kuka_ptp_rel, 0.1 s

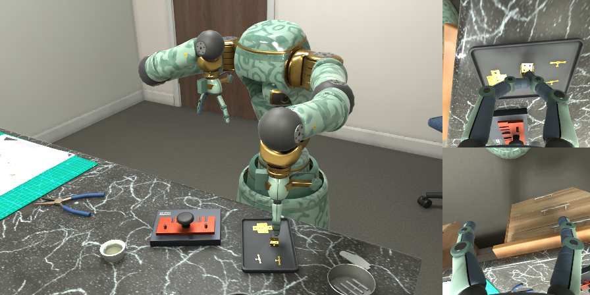R joints 102 11 -66 106 95 -113 6, 356 38 79, 0 0 -100, 0 100 0, 83, tips 0 -50 96, 0 49 97. L joints 108 41 -80 35 81 -98 -152, 548 385 34, 2 1 -100, 82 57 3, 0, tips 0 14 98, 0 9 86. Torso joints 149. Camera 999 718 457, -63 -64 -45, -70 71 -3

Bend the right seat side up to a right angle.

L: PTP_REL {A1 -0.01, A2 0.02, A3 0.01, A4 0.05, A5 0.00, A6 0.00, A7 0.02}
